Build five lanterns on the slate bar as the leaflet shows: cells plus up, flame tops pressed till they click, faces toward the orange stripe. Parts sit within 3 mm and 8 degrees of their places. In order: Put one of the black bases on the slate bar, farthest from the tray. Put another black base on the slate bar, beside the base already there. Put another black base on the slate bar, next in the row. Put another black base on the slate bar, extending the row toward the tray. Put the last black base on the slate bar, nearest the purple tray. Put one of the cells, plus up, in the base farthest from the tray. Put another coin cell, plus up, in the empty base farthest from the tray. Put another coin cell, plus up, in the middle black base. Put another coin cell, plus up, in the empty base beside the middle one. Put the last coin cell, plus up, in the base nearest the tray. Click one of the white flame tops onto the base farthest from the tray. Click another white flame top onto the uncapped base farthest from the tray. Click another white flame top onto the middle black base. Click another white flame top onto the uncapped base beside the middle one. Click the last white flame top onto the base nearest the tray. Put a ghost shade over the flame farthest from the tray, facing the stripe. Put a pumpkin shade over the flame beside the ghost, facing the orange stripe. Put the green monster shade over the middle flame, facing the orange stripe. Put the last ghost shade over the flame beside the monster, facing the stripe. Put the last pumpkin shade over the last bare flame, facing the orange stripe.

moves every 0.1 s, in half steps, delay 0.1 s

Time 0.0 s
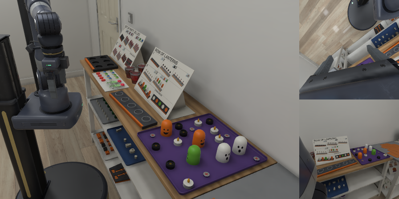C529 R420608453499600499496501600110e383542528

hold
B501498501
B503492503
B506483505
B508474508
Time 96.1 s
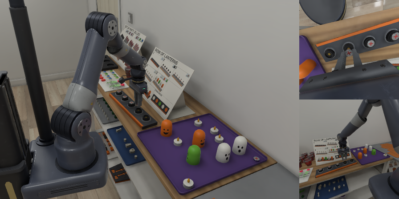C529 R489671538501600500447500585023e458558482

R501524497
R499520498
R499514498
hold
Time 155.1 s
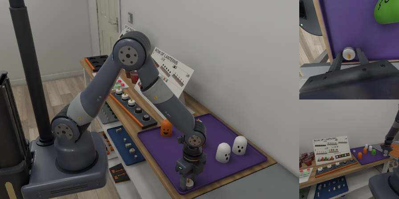C529 R540685417501600499577500564047e489561426

R498498501500500500481
hold
hold
hold
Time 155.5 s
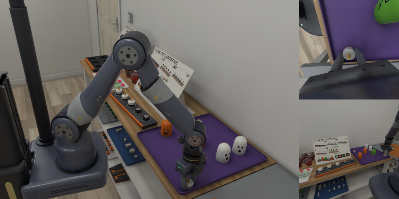C529 R540685417500600499577500564037e489561427

hold
hold
R498482501
R496464506
R487448529500498500500
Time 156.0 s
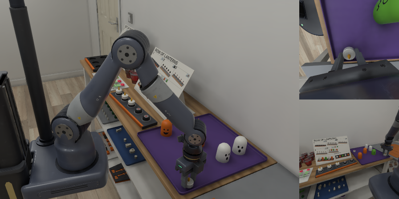C529 R540683417501600499577500564037e488561427

R477442553500494500500
R467448574500486500500
R461460588501480502500
R458472596501476502500
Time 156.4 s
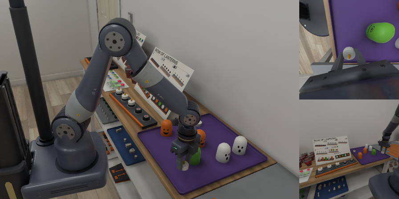C529 R535672430501600499572500569037e478554433

R457480599500472500500
R457486599502472499500
R455488600503472501500
R455490600501472502500
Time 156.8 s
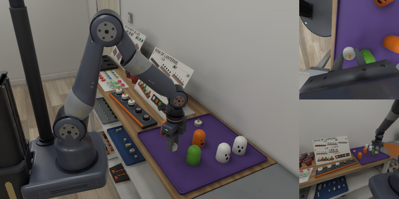C529 R525667454501600499555500584037e467549443

R457494599501472502500
R457498599503470501500
R456498597502472499500
R455498600502472499500
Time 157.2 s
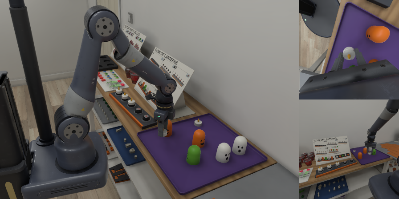C529 R515667476501600499536500593037e462548451

R457500599503472501500
R459502598501472502500
R457502599501472502500
R457502599502472499500
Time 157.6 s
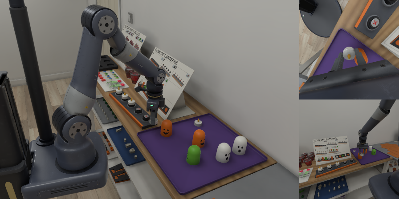C529 R506667498501600499515501599037e460549460

R457504599502472499500
R457506599501472502500
R457506599501474502500
R458508596501480502500
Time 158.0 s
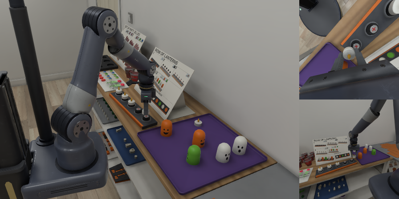C529 R497668519501600499495501600037e459552471

R461510588501486502500
R468512571
R475514554502498499500
R485512532
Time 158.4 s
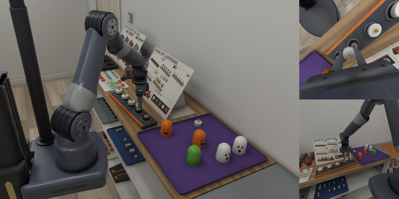C529 R490670536501600499488501599037e458557481

R491512518
R497510508
R499508503
hold
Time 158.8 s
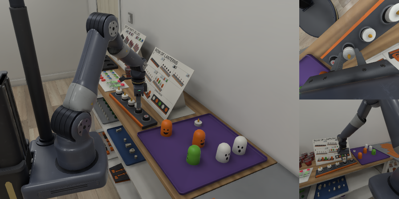C529 R489672538501600500488500599037e458558483

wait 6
R500498496
hold
hold
hold
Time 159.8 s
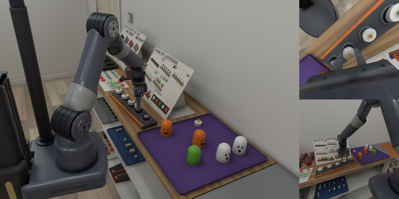C529 R489673538501600500488500599037e458558483

R501510497
R502522495
R502522495
R501516497
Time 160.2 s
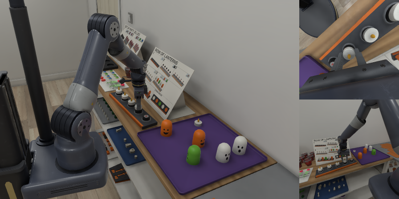C529 R489676538501600500488500599037e459560485

R500514500
R499516498
R499518498
R499524498
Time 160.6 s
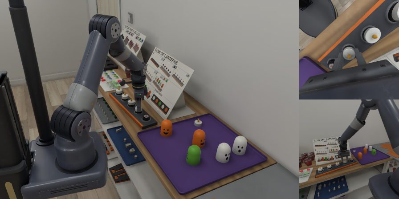C529 R489678538501600500488500599037e460561486

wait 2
R499516498
R499510498
R499504498
R499498498
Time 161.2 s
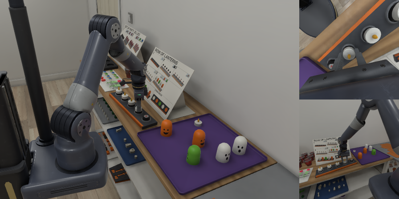C529 R489678538501600500488500599037e460561486

hold
hold
R499498498500500500510
hold
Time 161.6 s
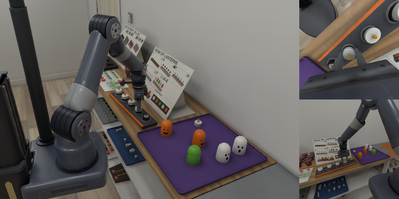C529 R489678538501600500488500599037e460561485

hold
hold
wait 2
R499482498
R501464497
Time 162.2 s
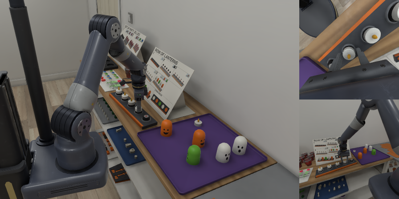C529 R489677538501600500488501599047e459560485

R508446489
R519438475500498500500
R542448453
R561468434500498500500
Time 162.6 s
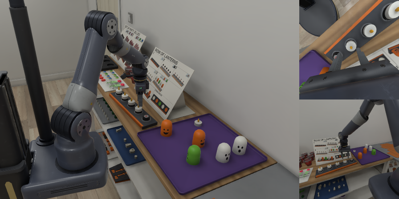C529 R492666534501600500487500599047e458556479

R575486430500498500500
R581494434500496500500
R589498441
R593498448500498500500
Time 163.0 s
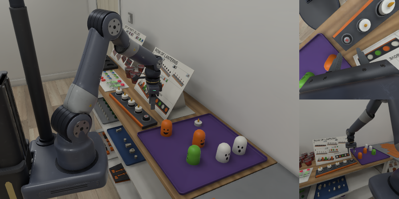C529 R509663520501600500485500599047e462554471

R598500459499496498500
R602500468
R604502480497498499500
R605504491500498500500
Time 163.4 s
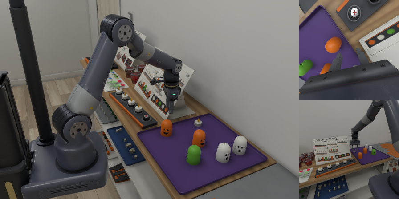C529 R533663512501600499483501599047e476560469

R606508502500496500500
R601512511
R596522520501498497500
R587528522501498497500
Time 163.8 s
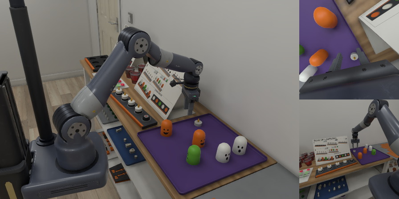C529 R553665513500600499481501598047e487569472

R562532518
R537532513
R519528506
R507522501
